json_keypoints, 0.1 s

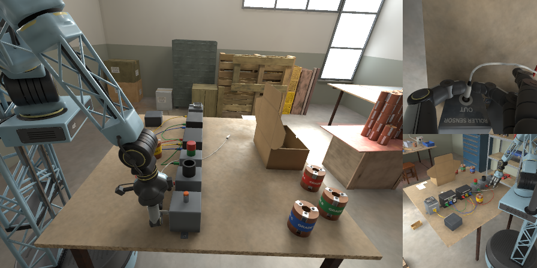R 479 -365 817, 13 8 -99, 10 99 9, 9, tips 0 -19 157, 30 100 174, 0 13 159, -30 102 173. Base. Camera 488 -835 1360, 23 86 -46, 97 -24 4
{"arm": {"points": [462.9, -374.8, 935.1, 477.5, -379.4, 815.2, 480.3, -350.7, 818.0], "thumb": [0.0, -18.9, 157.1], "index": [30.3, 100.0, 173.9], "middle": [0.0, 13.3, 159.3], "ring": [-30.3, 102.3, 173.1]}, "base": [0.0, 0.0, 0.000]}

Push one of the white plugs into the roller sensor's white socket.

{"arm": {"points": [452.8, -372.9, 934.8, 469.2, -373.0, 815.5, 470.8, -353.2, 817.4], "thumb": [0.0, 0.1, 147.1], "index": [30.3, 112.0, 166.9], "middle": [0.0, -14.7, 141.4], "ring": [-30.3, 112.3, 166.1]}}
